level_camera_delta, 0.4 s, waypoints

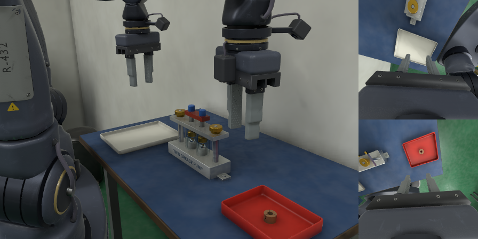R 96 184 492, 0 100 0, 34 0 -94, 42. L -106 184 861, 0 100 0, -69 0 -72, 42. Base. Camera 367, -1 33 94, 100 3 0

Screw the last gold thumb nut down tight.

L459499525500400501500
